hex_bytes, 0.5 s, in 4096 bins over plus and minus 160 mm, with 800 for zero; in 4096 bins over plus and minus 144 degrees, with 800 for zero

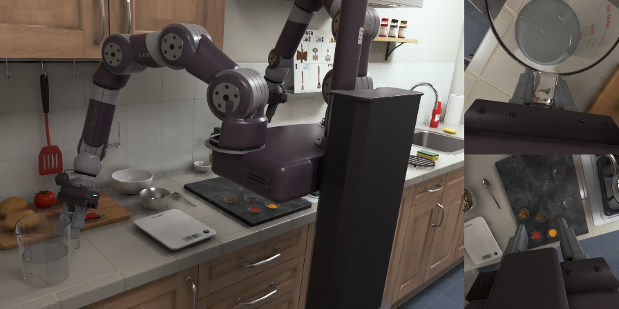R 118 291 1416, -18 94 29, 85 0 53, 50. L -385 522 963, -19 91 -37, -89 0 46, 26. Base. Camera 603, 2 29 96, 100 -6 0

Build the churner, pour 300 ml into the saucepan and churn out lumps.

8017FA80080080080077087280571F8017FF802FFF800800800
